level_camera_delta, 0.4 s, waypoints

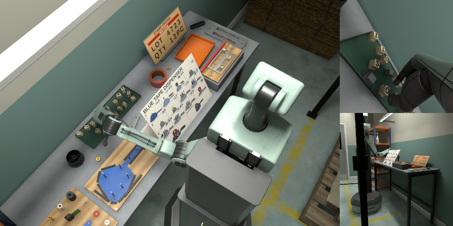R -348 1387 757, 20 89 41, -84 -6 53, 14, tips 19 33 149, 21 79 150, 8 52 90, -13 48 80. Base. Camera 2296, -2 87 50, 100 2 0

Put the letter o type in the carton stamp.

R500522500500501500501t500500501i500498500m500500500r500500500 B500500500
